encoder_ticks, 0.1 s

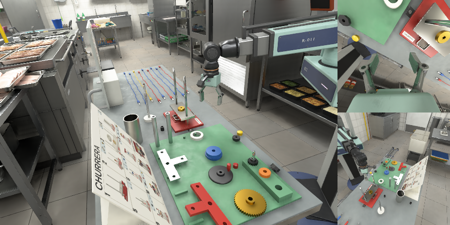R joints -10 86 36 36 0 -86 -58, 575 88 127, 1 0 -100, 92 -38 0, 77. Torso joints 703. Base. Camera 543 965 568, 23 -84 -49, -97 -21 -9
1939,3025,36,36,2048,1074,1389,77,703,0,0,2048

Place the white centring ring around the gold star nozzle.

1877,2986,54,54,2050,1108,1491,77,703,0,0,2048
